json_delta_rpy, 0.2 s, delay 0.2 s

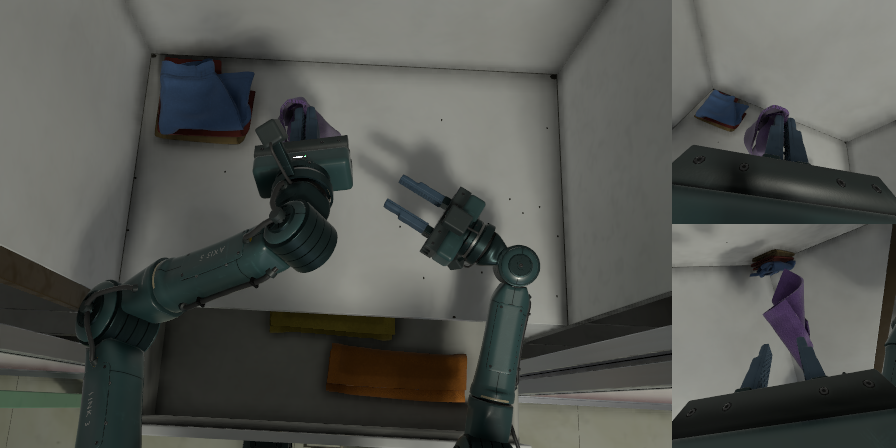R 559 -80 957, 50 87 3, -87 50 1, 36. L 590 61 1151, 87 4 -49, 12 -98 13, 4. Base. Camera 237 15 1916, 27 0 -96, 5 -100 1

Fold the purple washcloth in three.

{"left": {"position": {"x": -0.1, "y": -0.5, "z": 0.0}, "grip": 0.02}}
